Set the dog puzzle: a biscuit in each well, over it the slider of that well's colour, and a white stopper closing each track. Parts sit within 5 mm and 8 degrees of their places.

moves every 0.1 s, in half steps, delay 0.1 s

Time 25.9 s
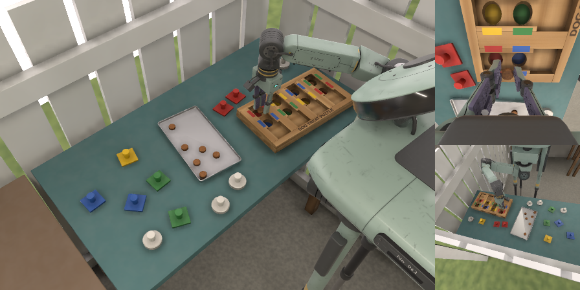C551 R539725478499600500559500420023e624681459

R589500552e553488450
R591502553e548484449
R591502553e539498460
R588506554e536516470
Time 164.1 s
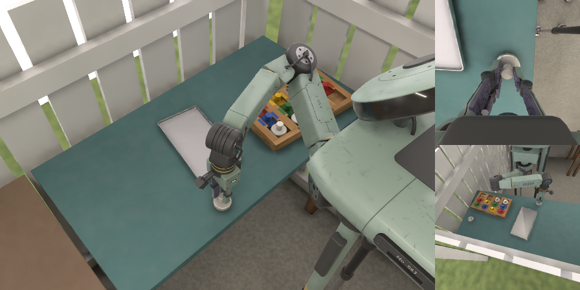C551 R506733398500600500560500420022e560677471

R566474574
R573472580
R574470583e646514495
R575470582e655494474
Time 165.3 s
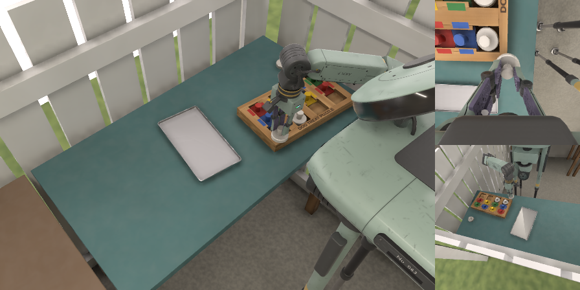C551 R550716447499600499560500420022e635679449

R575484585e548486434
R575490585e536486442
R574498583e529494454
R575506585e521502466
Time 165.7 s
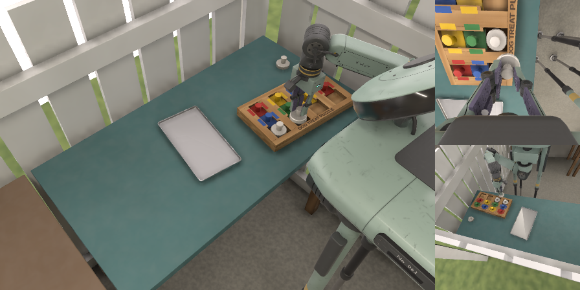C551 R568713467499600499560500420022e648677432

R574516586e516494469
R572526585e512500479
R561534570e511514491
R547542553
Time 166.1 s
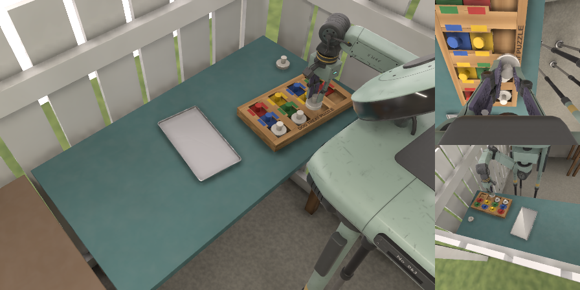C551 R583718483499600499560500420022e651678428

R527540533
R511532518
R502518507
hold
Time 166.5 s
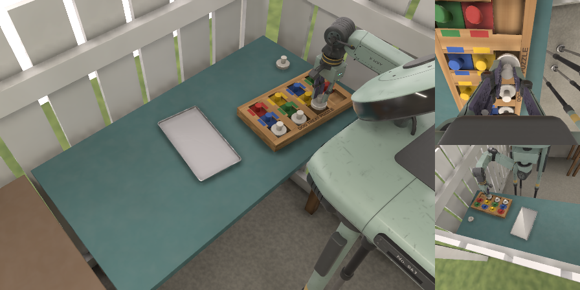C551 R587724488500600500560500420022e652682428

hold
R498500499
R498502499
R498506499
R500510500
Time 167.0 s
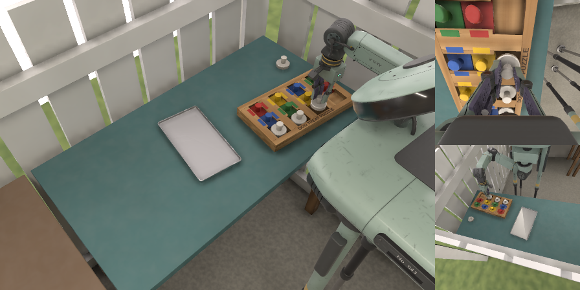C551 R586724488500600500560500420022e652682428

R500516500
R500522500
R500520500
R500514500500500500510
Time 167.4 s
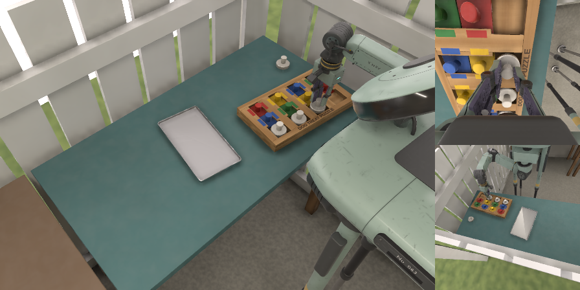C551 R586728488500600500560500420022e653684428

R501506498500500500506
hold
hold
R499498502500500500509
R499486504
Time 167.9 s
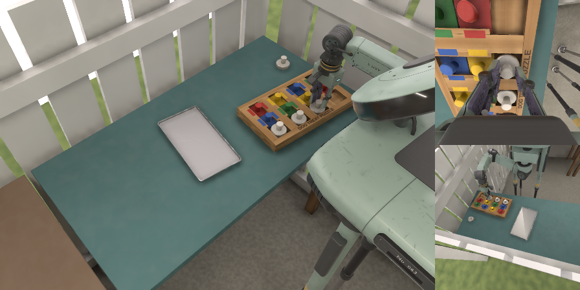C551 R586729487500600500560500420028e653685428

R498472509
R491468526
R481472550
R474480575
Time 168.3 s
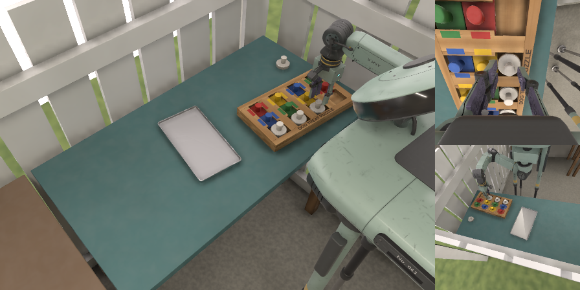C551 R586725490500600500560500420037e651682430

R469488589
R468496593
R467500595
R465504597
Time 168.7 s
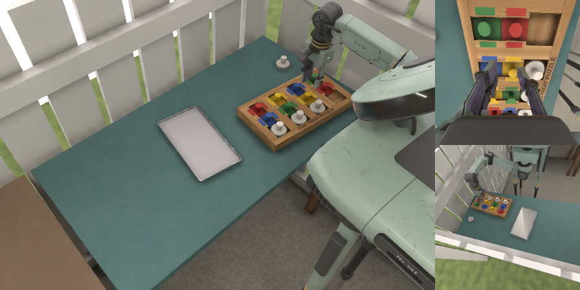C551 R580722507500600499560500420037e641680444

R465508597
R468512596
R466514599
R467516598
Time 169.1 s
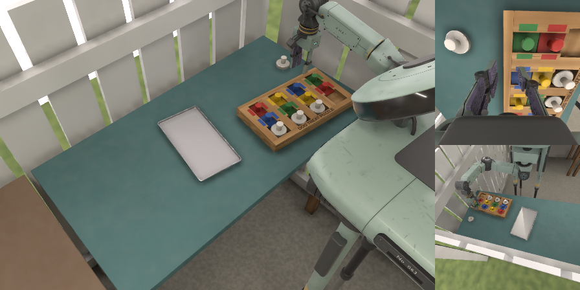C551 R573723527500600499560499420037e626681458

R467516595
R470514588
R475512576
R483510554
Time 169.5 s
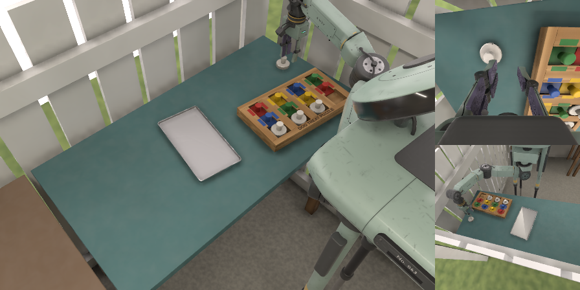C551 R566726547500600499560499420037e607684469

R490508533
R496506515
R498502506
hold
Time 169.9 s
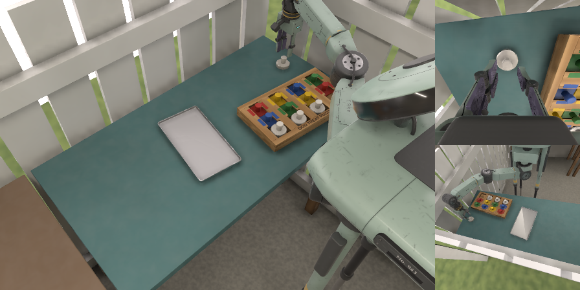C551 R563728555500600499560500420037e596685473

hold
R502518501
R502534501
R502540501
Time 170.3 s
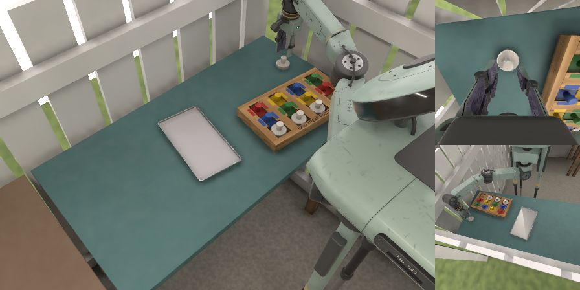C551 R563730555500600500560500420037e597687473

R500528500500500500480
R500516500
R500508500
hold
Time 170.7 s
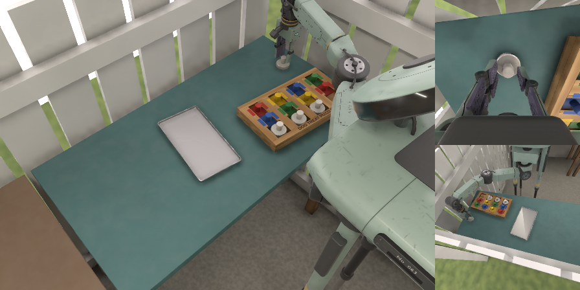C551 R563735555500600500560500420030e598689473

hold
hold
R501496498
R506484492500500500494
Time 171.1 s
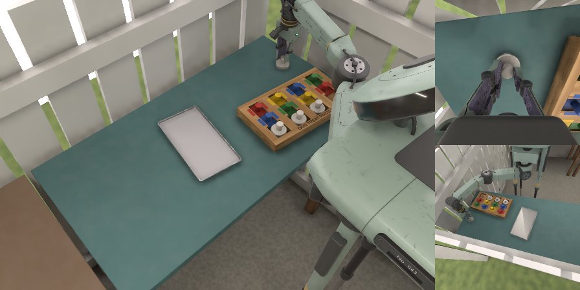C551 R563736555500600500560500420021e599689473

R514466480
R531452461
R543446442
R556442427
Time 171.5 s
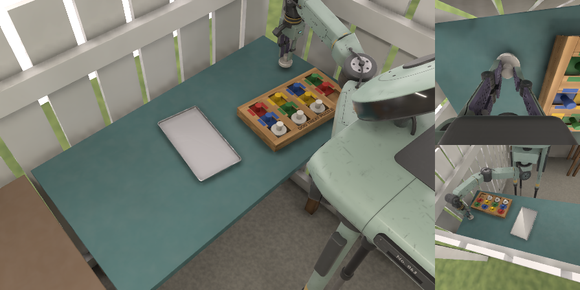C551 R568728549500600501560501420021e609684468

R560444420
R563448417
R564458415
R561474418
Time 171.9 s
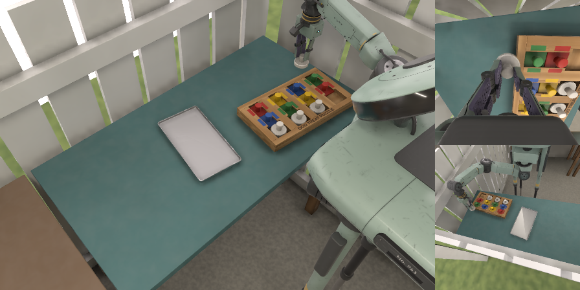C551 R579718535500600501560501420021e623679459

R563488417
R563500417
R561510418
R559518424
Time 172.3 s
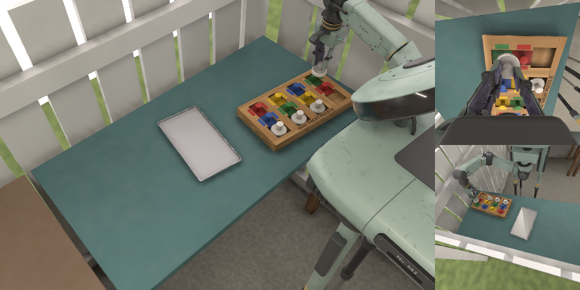C551 R593715515500600501560501420021e643678440

R555524429
R542530444
R529534462
R516532482
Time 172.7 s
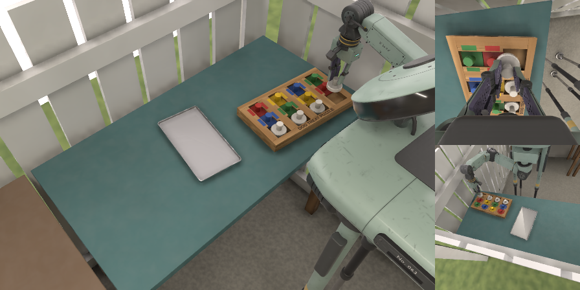C551 R603719503500600501560501420021e651681430

R505524494
R501512498
R500504500
hold
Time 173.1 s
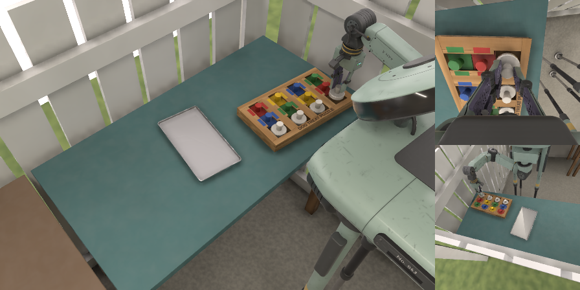C551 R604724501500600500560500420021e653684427

hold
R500506500
R500510500
R501518498
R500522500
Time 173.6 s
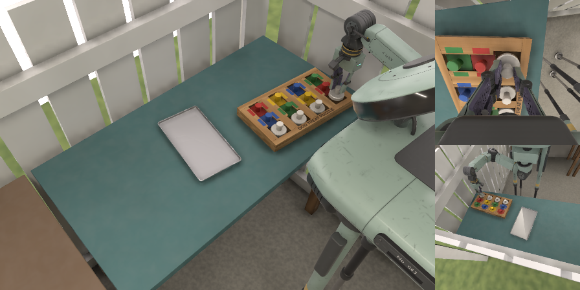C551 R604725501500600500560500420021e653685427

R500520500
R500512500
hold
hold
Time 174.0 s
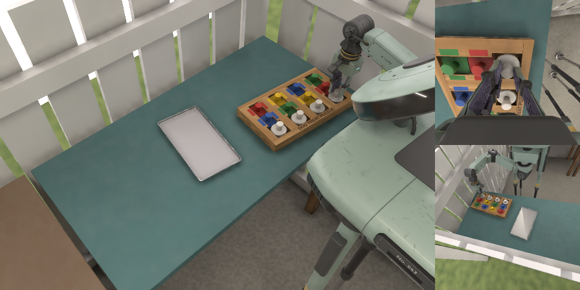C551 R605729501500600500560500420021e654687427

R500500500
hold
R500500500501500498510
R500500500501500498507
R500500500500500500500
hold
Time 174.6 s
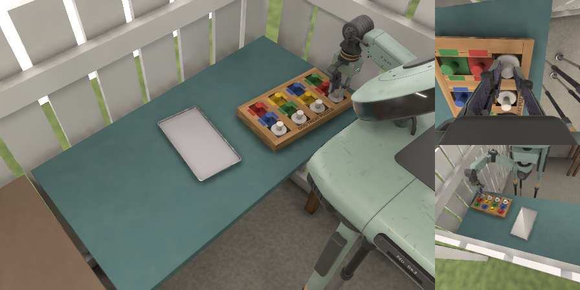C551 R605729500500600501560500420026e654687427

R500496500
R500480500
R500460500500500500532
R498434499
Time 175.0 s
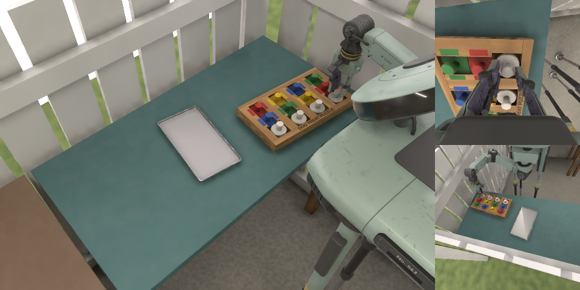C551 R605727501500600501560500420028e654685427

R498414499
R500410500
R500416500
R500436500
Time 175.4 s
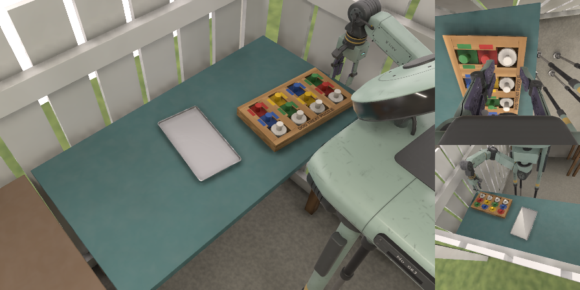C551 R605709500500600501560501420055e650676428

R499460502
R499480502
R500494500
hold
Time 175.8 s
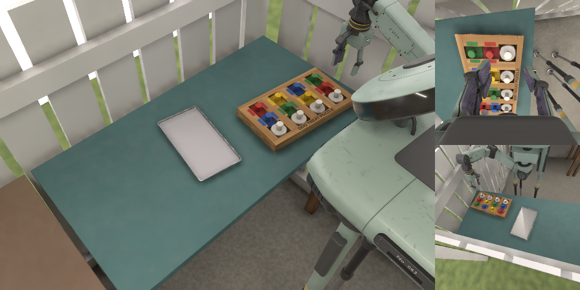C551 R604702501500600501560501420060e648673429

hold
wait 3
R502502501
hold
hold
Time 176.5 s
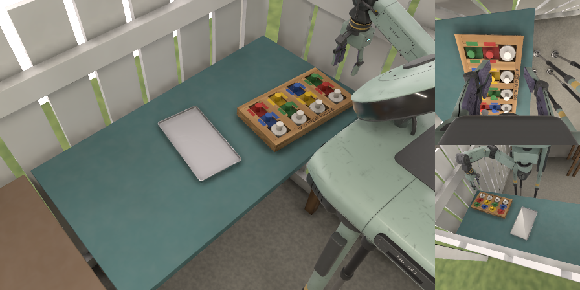C551 R605702501500600500560500420060e649673429

hold
hold
hold
hold
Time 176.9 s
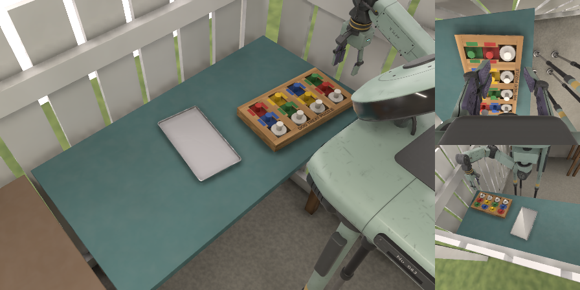C551 R605702501500600500560500420060e649673429

hold
hold
hold
hold
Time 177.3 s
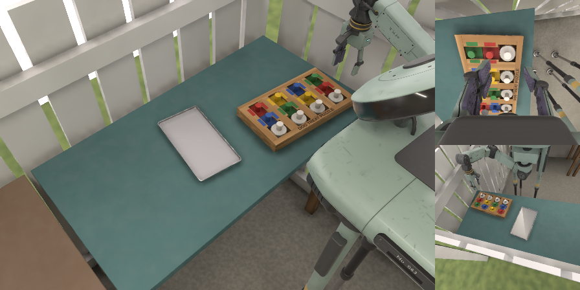C551 R605702501500600500560500420060e649673429

done
